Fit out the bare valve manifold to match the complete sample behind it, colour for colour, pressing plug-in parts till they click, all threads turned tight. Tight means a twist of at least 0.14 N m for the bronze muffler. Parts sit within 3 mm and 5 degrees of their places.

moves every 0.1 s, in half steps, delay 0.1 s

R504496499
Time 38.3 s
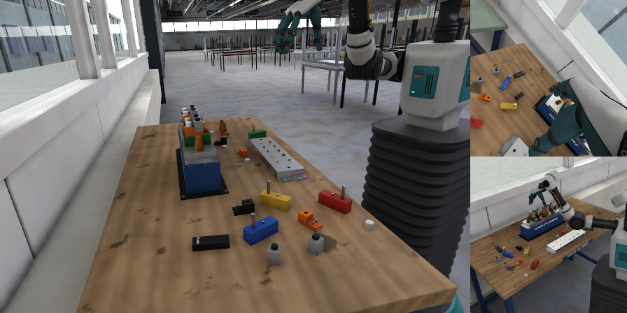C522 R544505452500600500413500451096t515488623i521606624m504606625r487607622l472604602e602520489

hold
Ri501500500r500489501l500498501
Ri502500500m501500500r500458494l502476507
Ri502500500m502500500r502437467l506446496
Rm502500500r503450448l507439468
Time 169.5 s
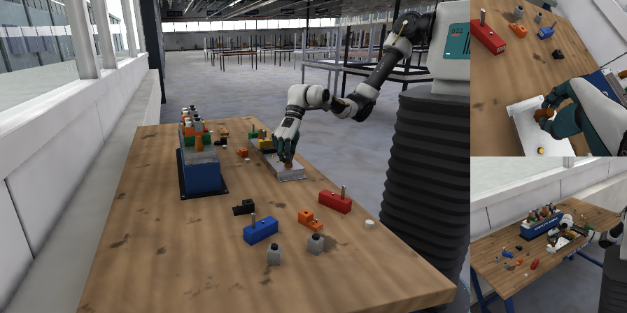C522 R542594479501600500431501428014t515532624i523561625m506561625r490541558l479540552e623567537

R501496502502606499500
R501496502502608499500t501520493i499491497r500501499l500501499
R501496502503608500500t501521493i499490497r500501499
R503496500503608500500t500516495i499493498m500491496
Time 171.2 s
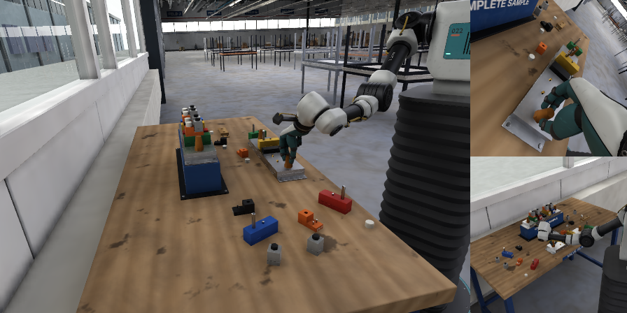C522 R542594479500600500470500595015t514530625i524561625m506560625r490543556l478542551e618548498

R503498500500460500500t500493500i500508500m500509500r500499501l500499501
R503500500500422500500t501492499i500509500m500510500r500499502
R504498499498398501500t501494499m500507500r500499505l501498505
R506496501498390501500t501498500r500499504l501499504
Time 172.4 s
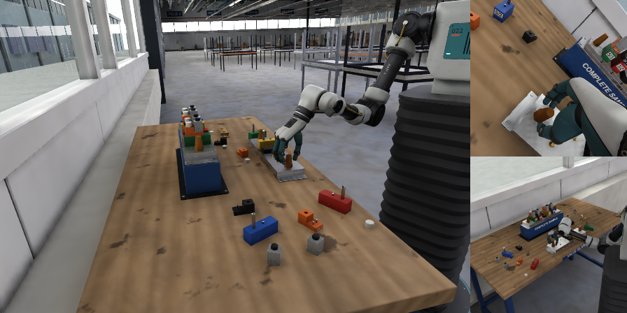C522 R542595479500600501408501460034t515522624i524571625m506572625r490540566l479538559e628569531

R502496499499390498500
R502496499499388498500
R502496499499388498500
R503494500499390498500
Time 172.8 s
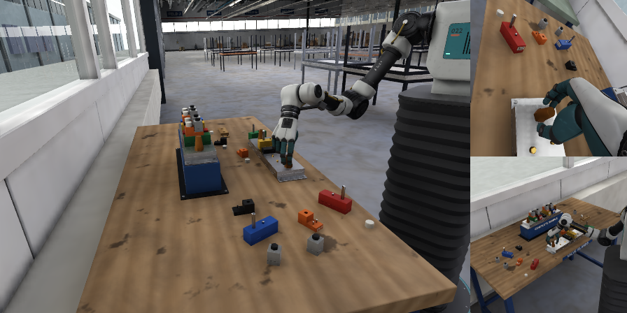C522 R542595479499600502470501405034t515522624i524571625m506572625r490540566l479539559e616562540

R503494500498396497500
R502494499498404497500
R503494498499424498500
R504492499500458500500
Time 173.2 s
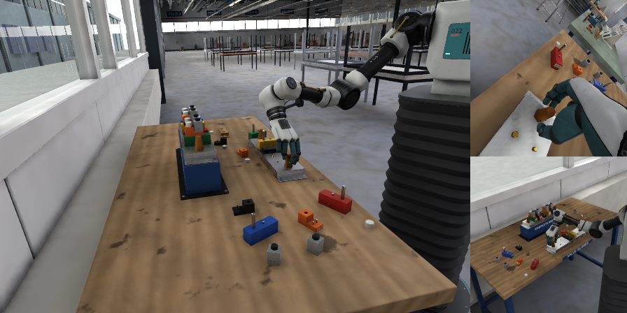C522 R542595479499600500540501408034t515522624i524571625m506572625r490540566l479539559e603549530

hold
R505496504
hold
Rt500505500i500496500m501495500
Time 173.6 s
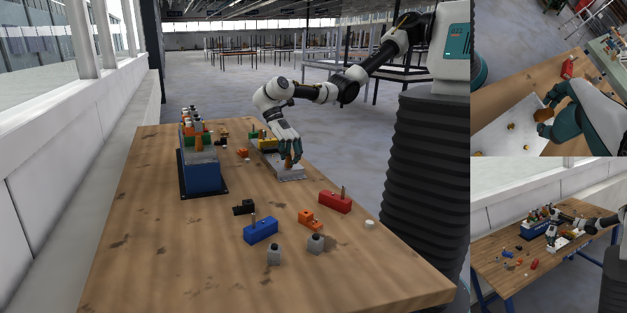C522 R542594479499600500556500417034t515522624i524571625m506572625r490540566l479539559e600544525

hold
Rt500505500i500496500m500495500
Rt500504500i500496500m500495500
Rt500504500i500496500m500495500
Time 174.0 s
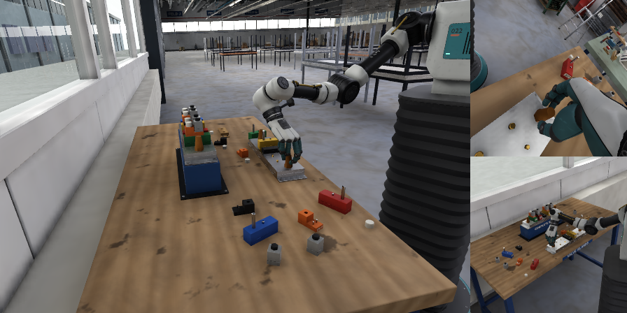C522 R542595479500600500556500417025t515527624i524567625m507567625r490540566l479539559e600544525

Rt500504500i500496500m500495500
Rt500504500i500496500m500495500
Rt500499500i500496501m500499500
Ri500496500m500500499
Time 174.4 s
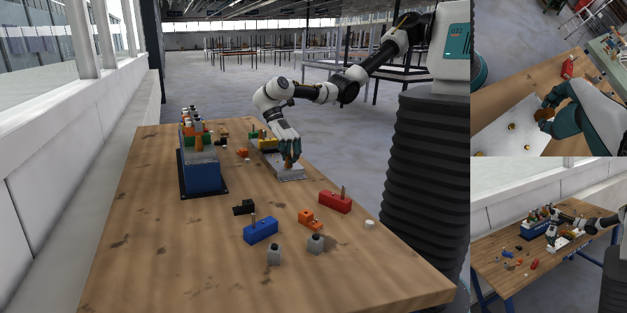C522 R542595479500600500556500417017t515530625i524563625m506563626r490540566l479539559e600544525

Rt500508498i499498499m500495498
Rt501517495i499494497m499491496r500500497l500500498
Rt501518494i499493497m499490496l501500497
R503496500500502500500t501516495r500500497
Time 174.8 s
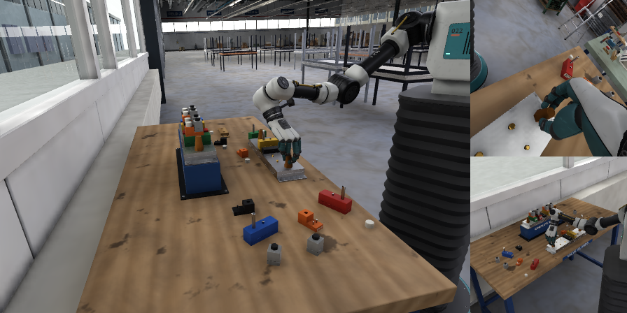C522 R542595479500600500556500417015t515531624i524561625m506562625r490540565l479539559e600544525

R503496500500530500500r500500497l501501497
R503496500500562500500i498493498
R503496500500588500500t502516495r500500497l500500498
R503496500500604500500t502518494i498492497m500489496r500500497l500500498
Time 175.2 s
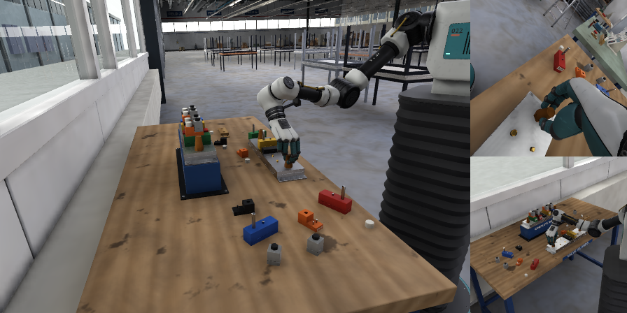C522 R542595479500600501532501405014t515532624i524561625m506562625r491540561l479540555e603549530

R503496500500610500500t502520493i498490496m500488495l500500498
R503496500498616501500t502521492r499501498l500501498
R503498500500616503500m500487494r499501498l500501498
R503496500501618502500
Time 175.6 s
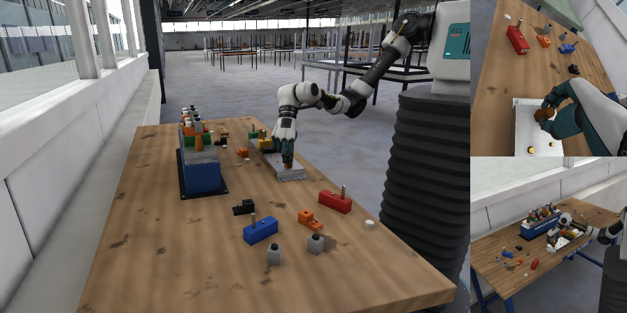C522 R542595479501600500458500409014t515533624i524561625m506562625r490541558l479540552e616562541

R502496499500616500500
R502496499500616500500r500502499l500501499
R503496500500614500500
R503496500501616502500
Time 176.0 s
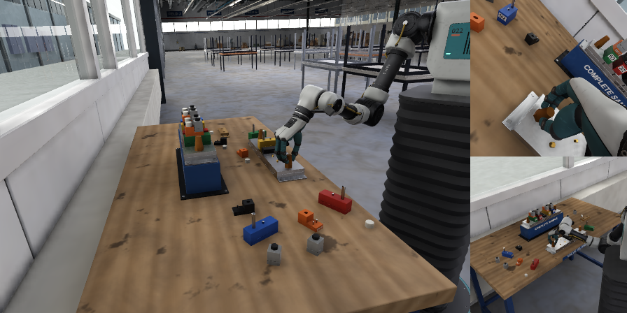C522 R543595479500600499406500466014t515532624i524561625m507562625r490542556l478541551e629569531

R503496500503616500500
R503496500502616499500
R501496502500616500500
R501496502500616500500
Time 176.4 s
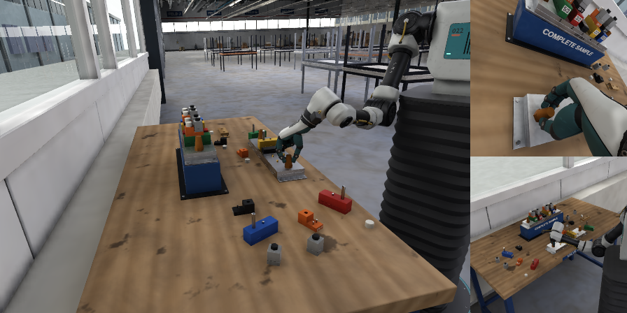C522 R543595479500600499410501543014t515532624i524561625m507562625r490543556l478542551e632566513

R501496502500614500500
R503494500500608500500
R503494500500596500500
R502494503500562500500
